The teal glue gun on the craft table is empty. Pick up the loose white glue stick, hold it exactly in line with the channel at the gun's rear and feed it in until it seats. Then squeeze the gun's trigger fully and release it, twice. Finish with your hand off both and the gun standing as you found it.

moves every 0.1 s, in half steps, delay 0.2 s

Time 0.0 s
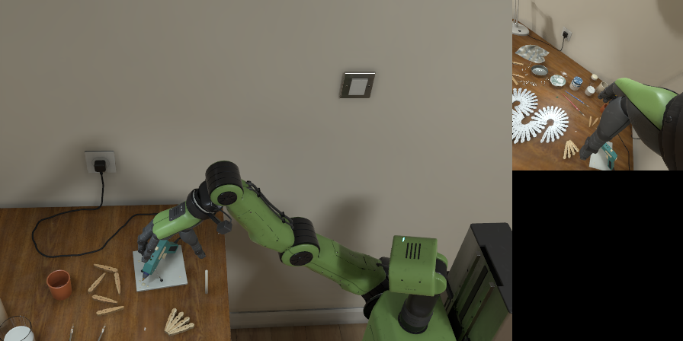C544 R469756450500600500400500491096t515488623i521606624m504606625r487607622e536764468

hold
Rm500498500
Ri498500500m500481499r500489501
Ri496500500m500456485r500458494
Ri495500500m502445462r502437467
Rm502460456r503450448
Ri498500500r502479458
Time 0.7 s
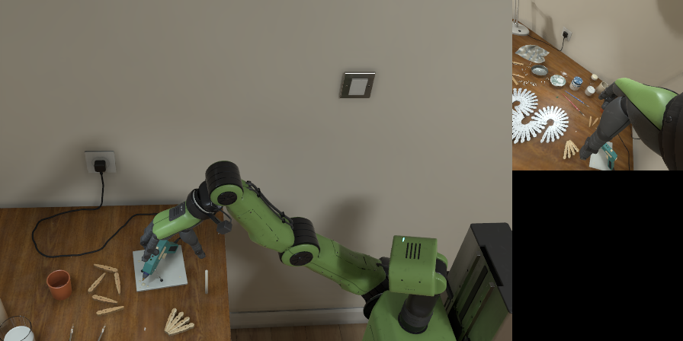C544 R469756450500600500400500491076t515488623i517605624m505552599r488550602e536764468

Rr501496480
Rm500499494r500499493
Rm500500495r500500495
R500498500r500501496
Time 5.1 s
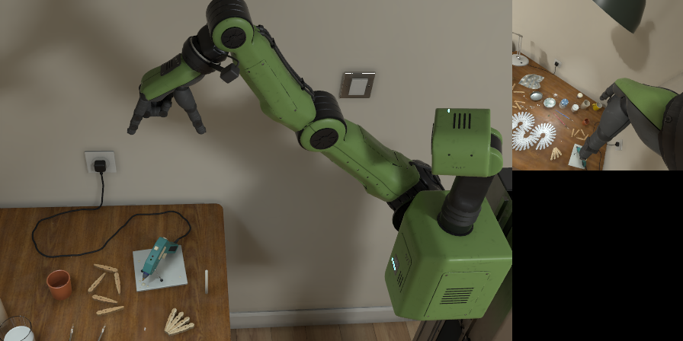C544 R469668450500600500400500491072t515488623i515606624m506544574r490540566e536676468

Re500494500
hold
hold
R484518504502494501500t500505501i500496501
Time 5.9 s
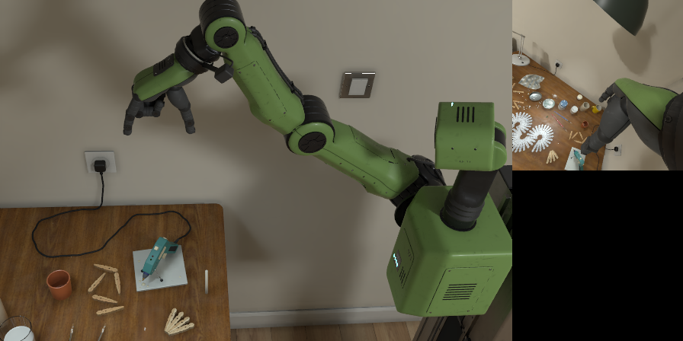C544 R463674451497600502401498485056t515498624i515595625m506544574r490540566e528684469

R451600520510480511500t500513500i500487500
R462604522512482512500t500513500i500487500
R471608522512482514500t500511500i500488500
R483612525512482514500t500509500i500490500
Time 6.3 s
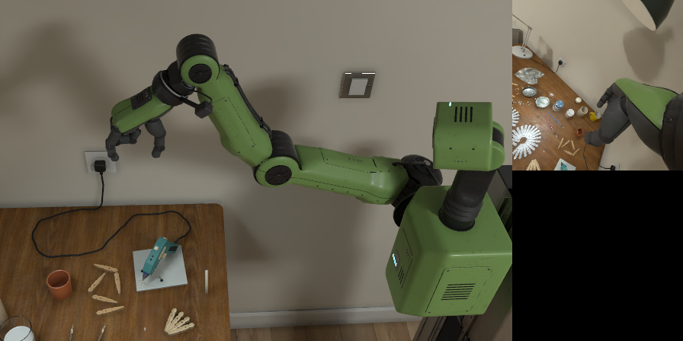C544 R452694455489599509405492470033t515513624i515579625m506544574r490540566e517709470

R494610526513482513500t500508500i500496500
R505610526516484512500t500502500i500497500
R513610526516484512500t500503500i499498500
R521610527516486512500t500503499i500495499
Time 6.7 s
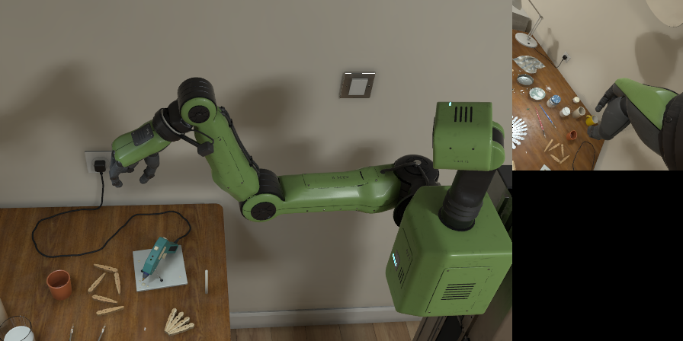C544 R450720462476596517411486456019t515523624i516570625m506543574r490540566e514737472

R526610527514488511500t501515496i501485496m500500498r500500498
R530610527515488509500t500504499i500496499m501500500r500500499
R533608527517488510500t501511498i501490498m500500498r500500498
R539608525517488510500t499493502i499508502m500500502r500500501
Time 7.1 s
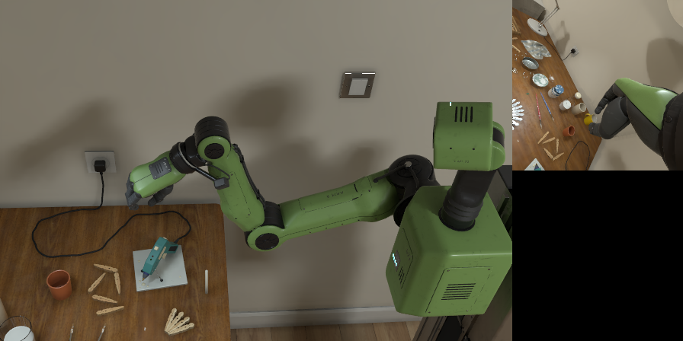C544 R454740467468591524416484448004t516532622i516560623m506543573r490540565e519763474

R541606524517490510500
R543606525518490508500
R543606525518490508500
R544606524518490508500
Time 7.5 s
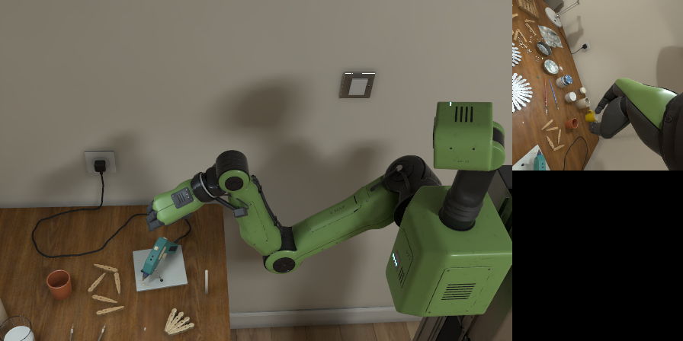C544 R462762472459585532422485439014t515527624i515567625m506543575r490540566e533786477

R547606523518490508500
R549604524518492508500
R549606524520492509500
R550606525519492511500
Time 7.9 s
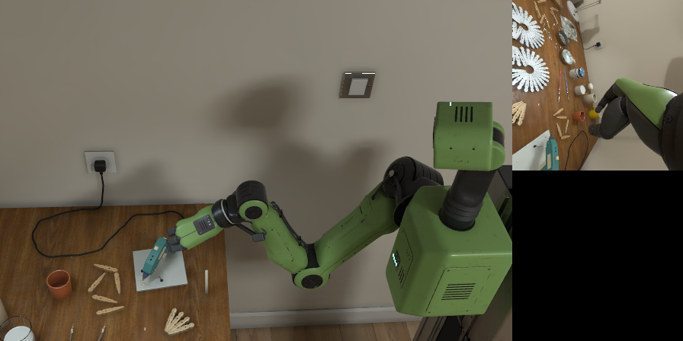C544 R472783477451577540427489432015t515525624i515568625m506543575r490540566e554804480

R551604523519492511500
R552604522520490509500
R551600521520490509500
R546590520518492508500
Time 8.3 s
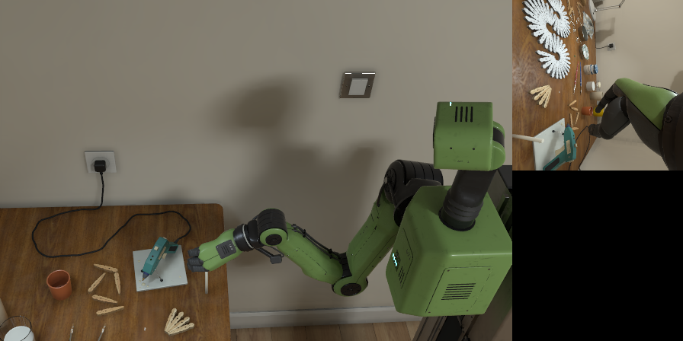C544 R482804482443567547432494427015t515525624i515568625m506543575r490540566e581815485

R538572518515494506500
R528552512509496505500
R518534508505496503500
R510518503503498502500
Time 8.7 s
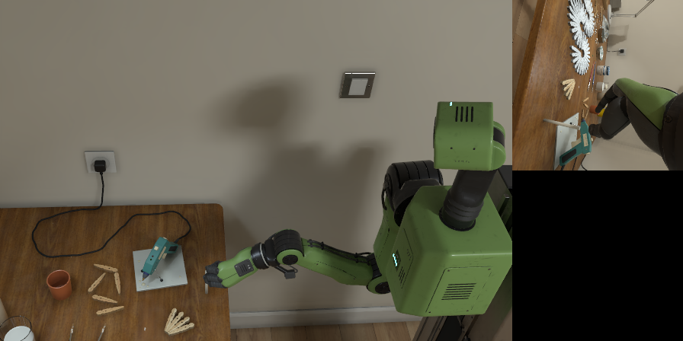C544 R490819485437559550436498423015t515525624i515568625m506543575r490540566e600816490

hold
R500502500
hold
hold
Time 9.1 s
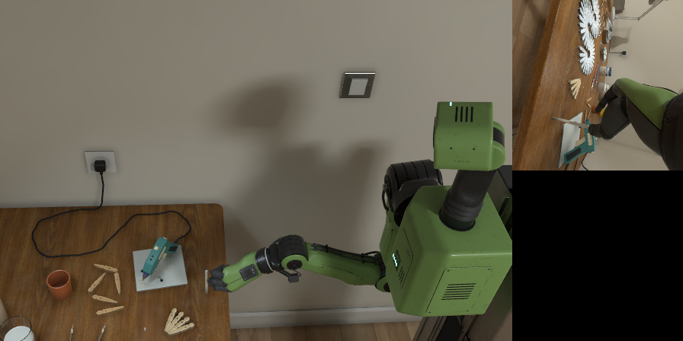C544 R491822486436558551437499422015t515525624i515568625m506543575r490540566e603816490

R500500500
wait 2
R493510508
R485520514500502500500
R478528522503502499500
R476528525503502499500
R480526523502502501500
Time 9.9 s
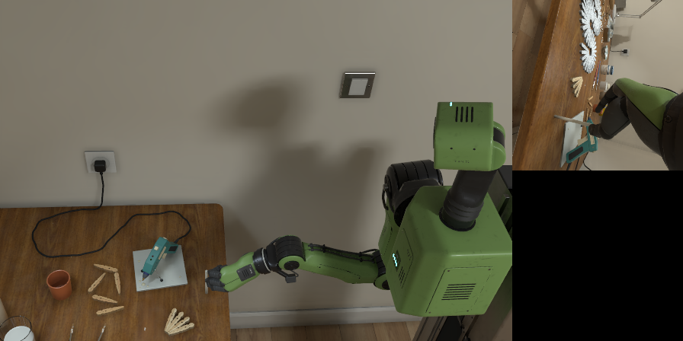C544 R488825488437558552436499423015t515525624i515568625m506543575r490540566e601816493

R484518516500502500500
R490512508
R495506504
R499504502500500500500
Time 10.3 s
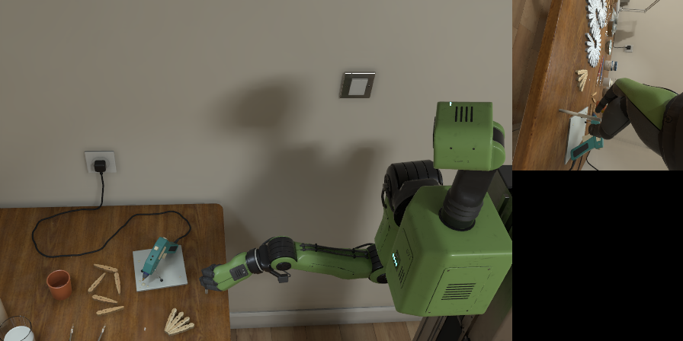C544 R485830492438558553435500424015t515525624i515568625m506543575r490540566e599815497

hold
R500500500
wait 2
Rt501505500i500497500
hold
Rt500504500i500497500
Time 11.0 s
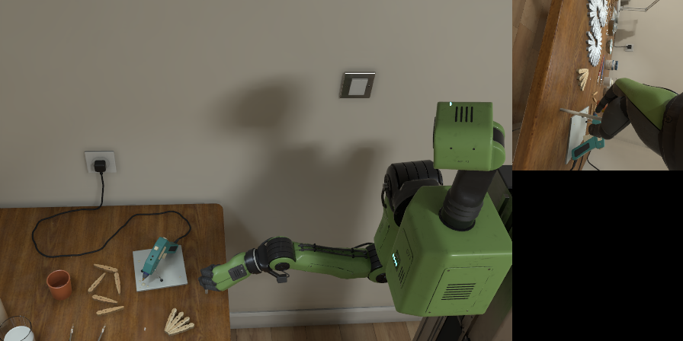C544 R485830492438558553435500424014t515526624i515567625m506543575r490540566e599815497

Rt500504500i500497500
Ri500497500
Rt500503500i500496500
Rt500504500i500496500
Ri500496500
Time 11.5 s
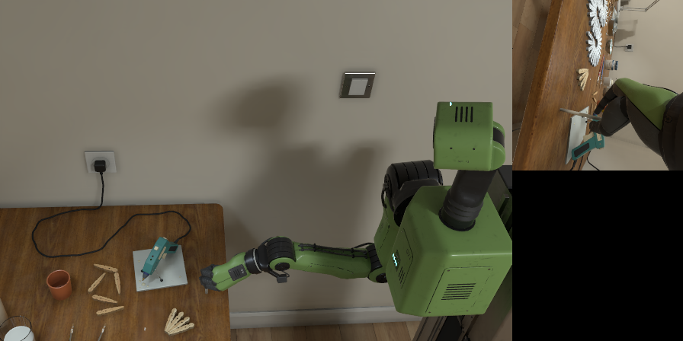C544 R485830492438558553435500424006t515532624i516563625m506543575r490540566e599815497

Rt500504500i501496500
Rt500504500i501496500
Ri500496500
hold
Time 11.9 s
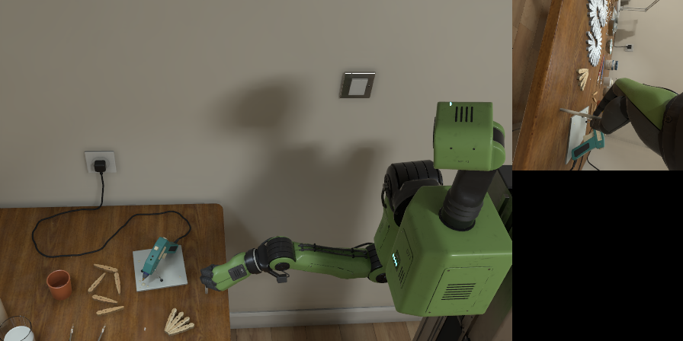C544 R485830492438558553435500424000t515537624i516558625m506543575r490540566e599815497

Rt500503499i500497499m500500499
Rt500508497i501493497m500500497r500500498
Rt501511496i502490496r500500497
Rm500500497
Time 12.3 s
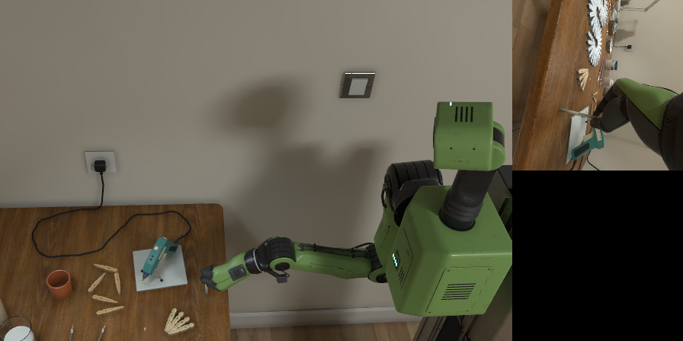C544 R485830492438558553435500424000t515538624i516556625m506543574r490540566e599815497

Ri502490496m500500497r500500497
Rt501510497m500500497r500500497
Rm500500497
Rm500500497r500501497
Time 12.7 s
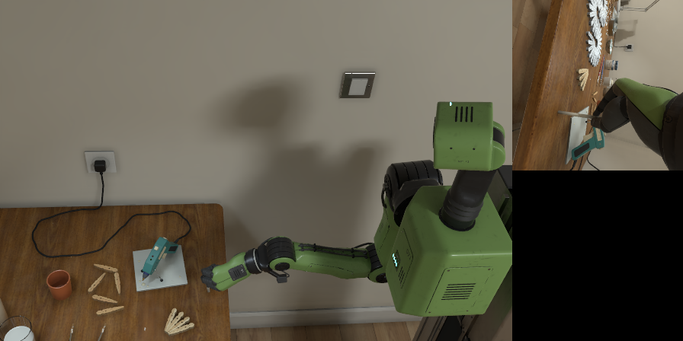C544 R485830492438558553435500424000t515539624i517556625m506544570r490540562e599815497

hold
R499498502497502501500t502511496i501491497m500500497r500501497
R499492506495504501500
R497486512491506504500m500500497r500501498
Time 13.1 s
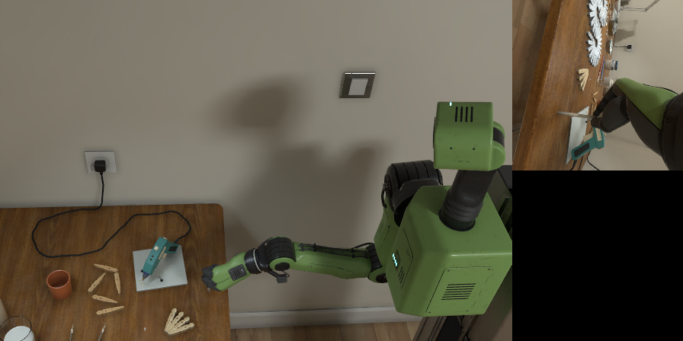C544 R485830492438558553435500424000t515539624i517555625m506544566r490541558e599815497

R497480521485510505500
R494476529479514508500
R492470537473516510500i502489496m500501499r500501499
R490472541472516509500
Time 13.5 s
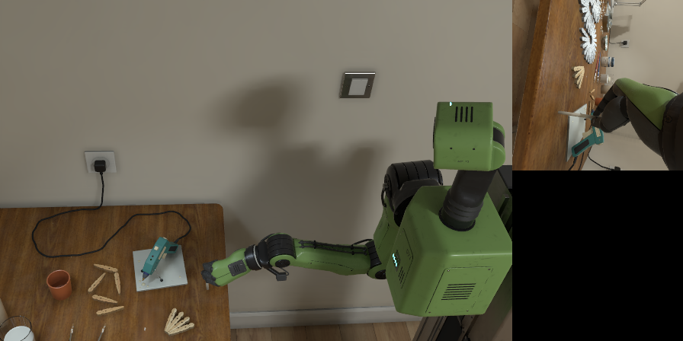C544 R484826496439561551430490430000t515539624i516556625m506544564r490542556e598814503

R488472544471516510500
R486476547469516509500
R484480551467516508500
R480482553467516508500
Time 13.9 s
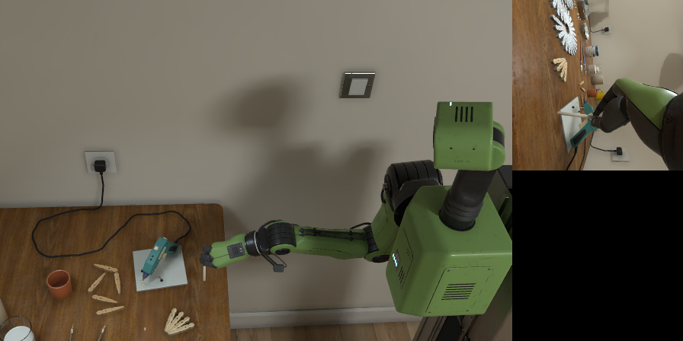C544 R482821503440566546425473440000t515539624i517556625m506545563r490543555e598810517

R479486555468514507500
R478488557468514507500
R477490558468512507500
R476490560468512507500
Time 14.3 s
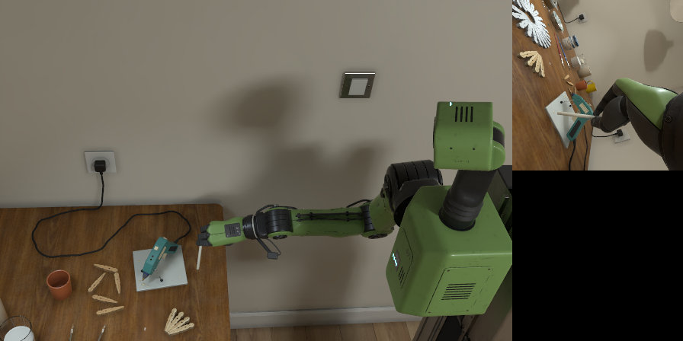C544 R479819514441572536421457457000t515539624i517556625m506545563r490543555e596803531

R474490559466512506500
R474490556466512506500
R473492554465512507500
R469494552465512507500
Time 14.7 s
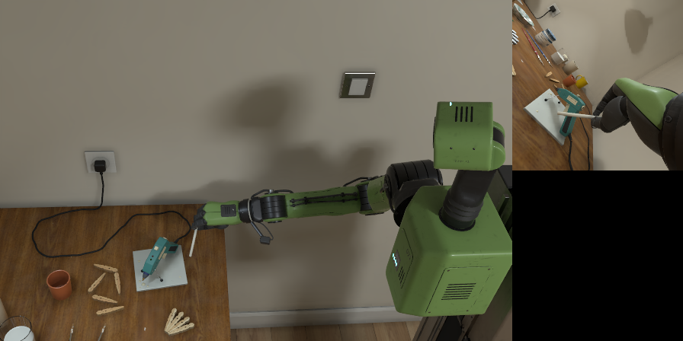C544 R475817526440576524420445475000t515539624i517556625m506545563r490543555e594794542

R467496548467514508500
R467498541470512508500
R468500530475510506500
R474500520483508506500t503510497
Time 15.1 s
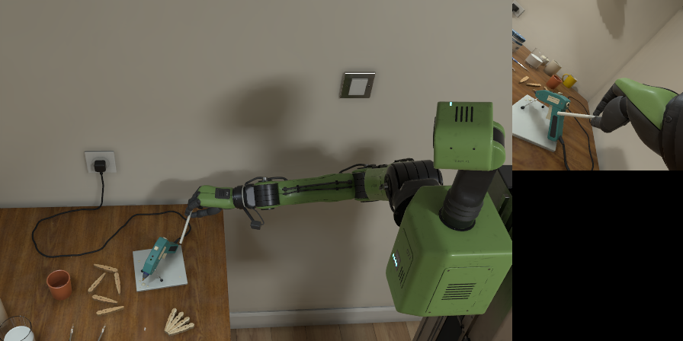C544 R469816536437577510422437496000t515539624i517556625m506545563r490543555e590791545

R481500512489506503500
R488500505495504501500
R495500501
hold
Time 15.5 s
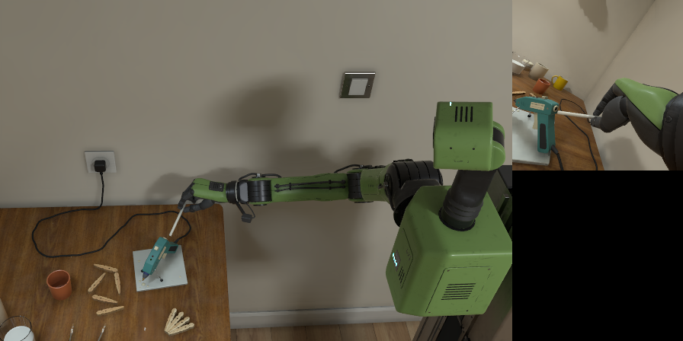C544 R465816540435576505425435507000t516539624i517556625m506545563r490543555e587792544

hold
hold
Ri501490496r500499501
hold
hold
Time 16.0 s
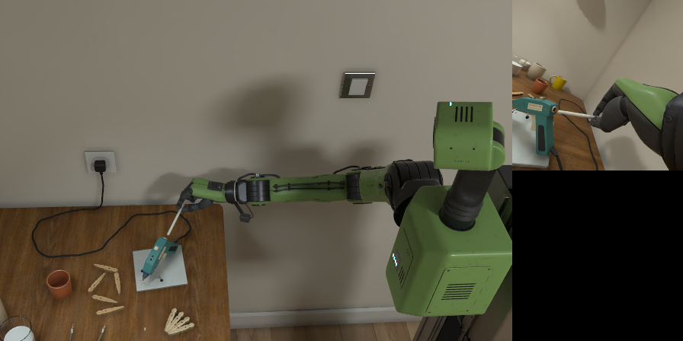C544 R464816540435576505425435508000t516539624i517556625m506545563r490543555e587792544

Rr500499500
hold
Rr500499500
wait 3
R499500497502496504500
R497502494504494505500
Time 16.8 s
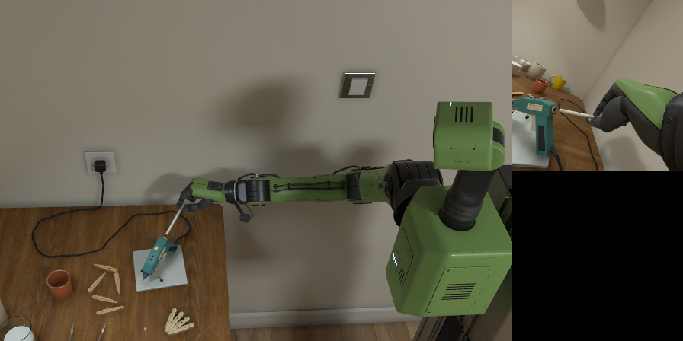C544 R464816540435576505425435508000t516539624i516556625m506545563r490541556e587792544

R497504494506494506500
R497504494506494506500
R499504495
R499504495502498501500
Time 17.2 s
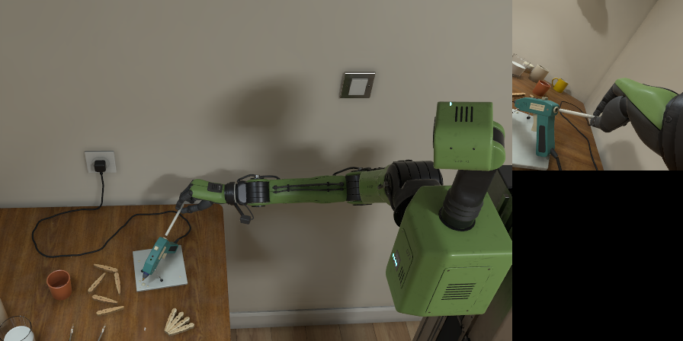C544 R463817538432573504427432501000t516539624i516556625m506545563r490541556e587793543

hold
R499500497
hold
hold
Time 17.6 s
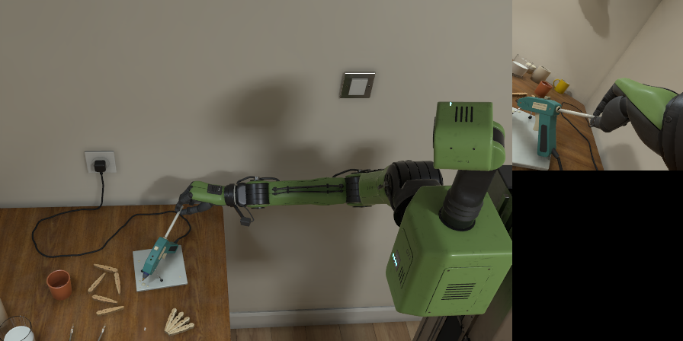C544 R463817538431573504427431501000t516539624i516556625m506545563r490541556e587794542

hold
R501500498502498501500
R499500497
R499500497
R498500496499500502500
R498502496
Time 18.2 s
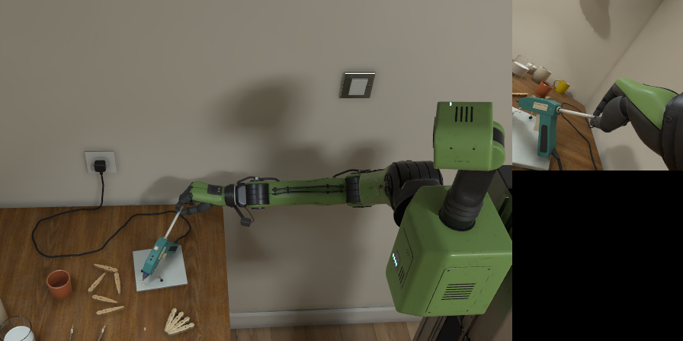C544 R463817537431572505428431500000t516539624i516556625m506545563r490541556e587794542

R499502497
R500502496
R499502495
R499502495
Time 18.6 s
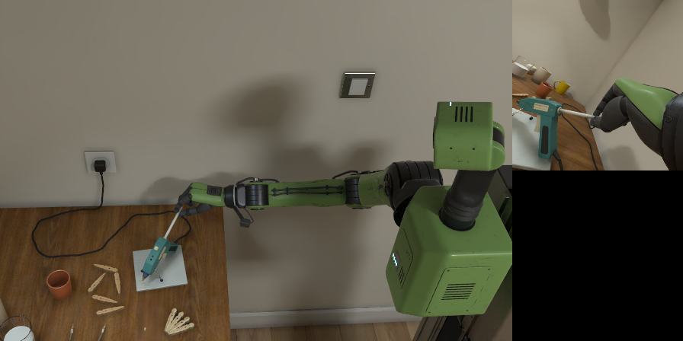C544 R463817537431572504428431500000t516539624i516556625m506545563r490541556e586795541

R498502496
R499502497502498501500
hold
R501500498500500500500
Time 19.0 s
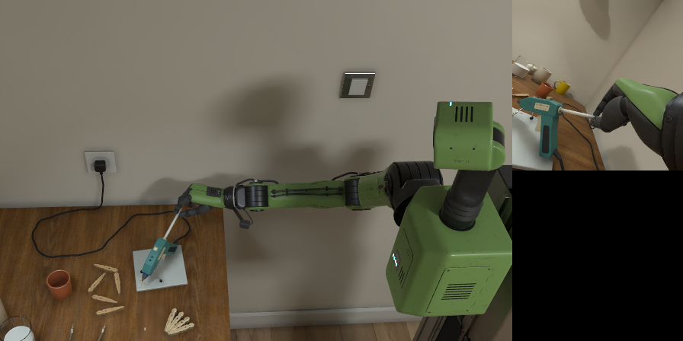C544 R463818536430571504428430499000t516539624i516556625m506545563r490541556e586795540

hold
hold
R500500500
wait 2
R500500500
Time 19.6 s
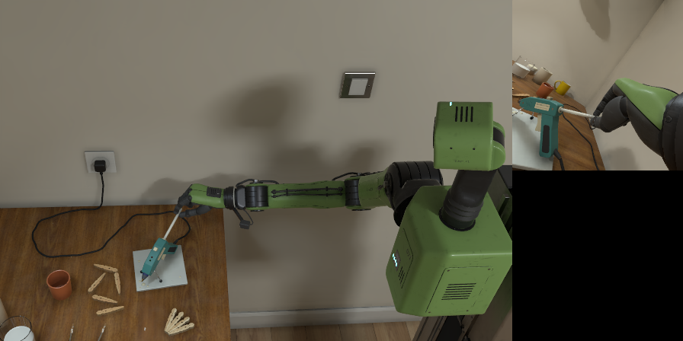C544 R463818536430572504428430500000t516539624i516556625m506545563r490541556e586795540

hold
hold
R500500500
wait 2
R501496503
R501494503501498503500
R501494503
R501498503
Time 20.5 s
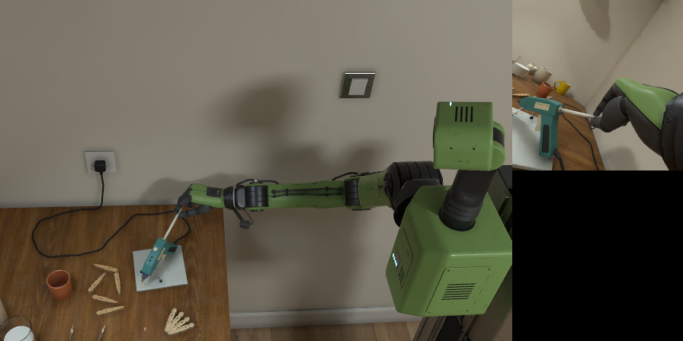C544 R463817536430572504428430499000t516539624i516556625m506545563r490541556e586795541

hold
R502500501
hold
hold
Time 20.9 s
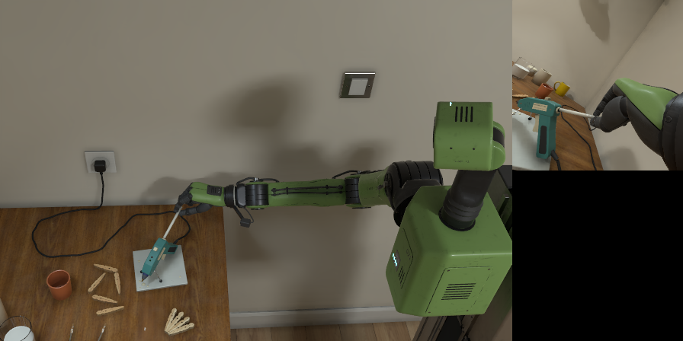C544 R463817537430571504429430499000t516539624i516556625m506545563r490541556e587794541

hold
R500500500503498502500
R501502498505496503500
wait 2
R499500497
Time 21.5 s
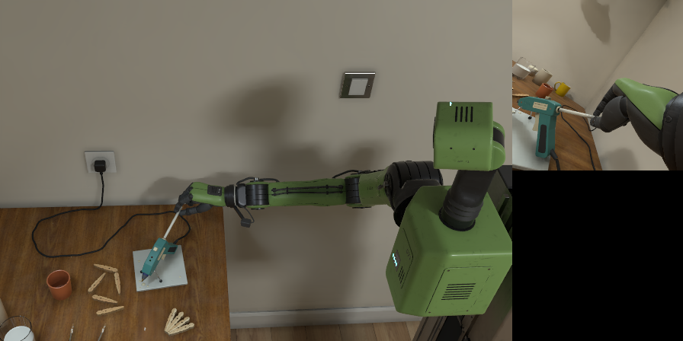C544 R463817537429570504430429496000t516539624i516556625m506545563r490541556e587794541

R498502496
R498502496502500501500
R498502496
R499502495
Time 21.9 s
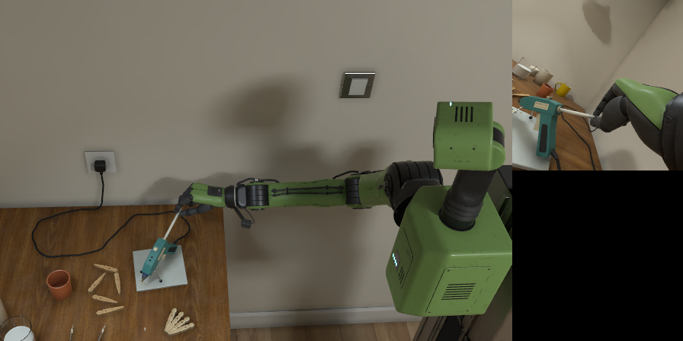C544 R463817536429570504430429496000t516539624i516556625m506545563r490541556e586795541

R499502495499498502500
hold
R500500500500500500500
hold
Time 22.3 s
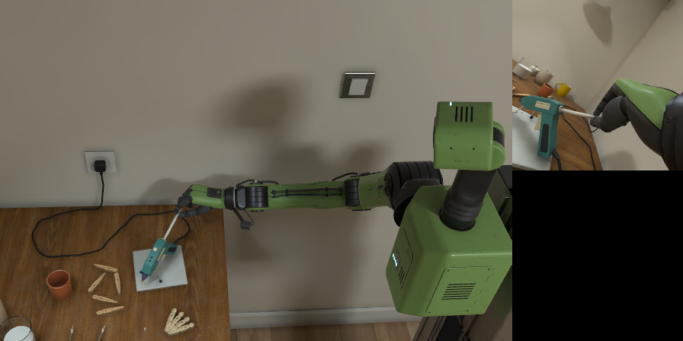C544 R462818536428569504431428495000t516539624i516556625m506545563r490541556e586795540

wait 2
R500498500
R502496501502498501500
R501494503
R501494503
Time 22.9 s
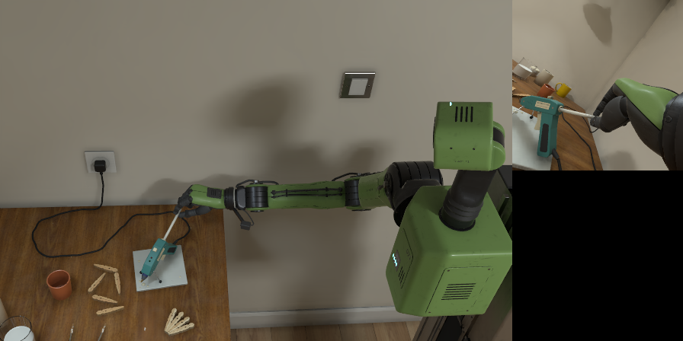C544 R462818536428569504431428494000t516539624i516556625m506545563r490541556e586795540

R500496500
R499500497
R499502497
R499502497
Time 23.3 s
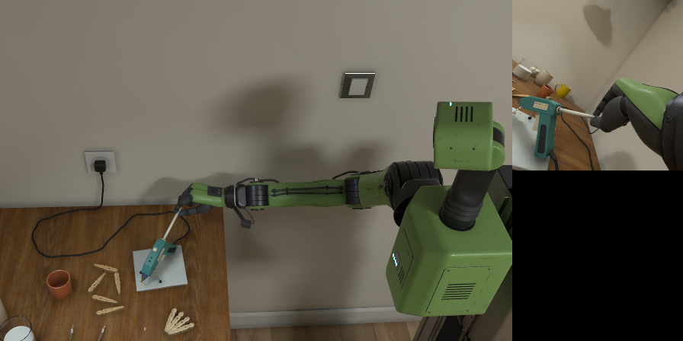C544 R462817536428569504431428494000t516539624i516556625m506545563r490541556e587795541

hold
R499502497
hold
hold
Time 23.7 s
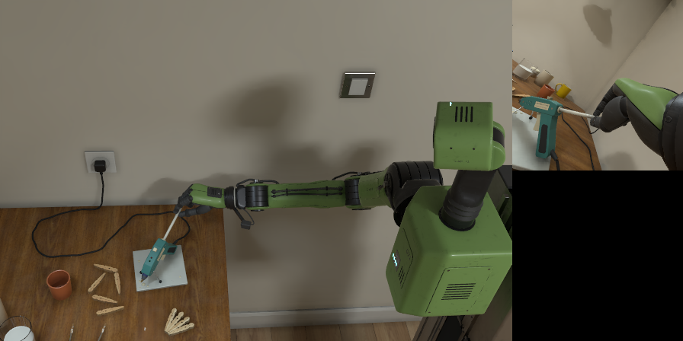C544 R462817536428569504431428494000t516539624i516556625m506545563r490541556e586795540

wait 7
R498500499498500499500
hold
R498502499
R498502499500500500500
